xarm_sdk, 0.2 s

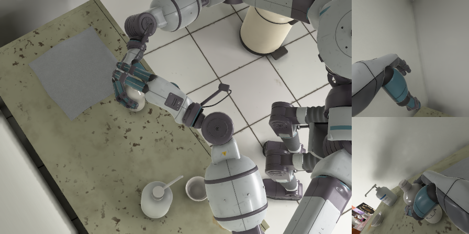R 731 135 87, -60 74 -32, 78 63 0, 28, tips 21 32 151, 30 79 153, 6 81 154. L 735 196 393, 70 -47 -54, -66 -13 -74, 95, tips 22 0 153, 30 -116 155, 6 -116 154. Camera 644 734 1565, -2 -36 -93, -98 -16 9
right.set_servo_cartesian([731.3, 134.9, 87.2, -179.5, -71.5, 128.5])
right.set_gripper_position(199)
right.move_thumb(21.5, 31.7, 151.5)
right.move_index(30.3, 79.4, 152.6)
right.move_middle(5.7, 80.7, 153.7)
left.set_servo_cartesian([735.1, 195.7, 392.9, -126.0, -23.5, -107.4])
left.set_gripper_position(680)
left.move_thumb(21.6, -0.1, 153.5)
left.move_index(29.7, -115.8, 155.0)
left.move_middle(5.9, -115.6, 154.4)

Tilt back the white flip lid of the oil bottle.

right.set_servo_cartesian([731.4, 134.9, 90.7, -179.7, -71.4, 128.5])
right.set_gripper_position(92)
right.move_thumb(23.9, 57.5, 145.1)
right.move_index(29.7, 63.4, 148.2)
right.move_middle(5.9, 71.2, 149.8)
left.set_servo_cartesian([735.5, 194.7, 392.3, -126.0, -23.5, -107.4])
left.set_gripper_position(679)
left.move_thumb(21.8, 0.2, 153.4)
left.move_index(29.8, -115.9, 154.9)
left.move_middle(5.9, -115.2, 154.4)
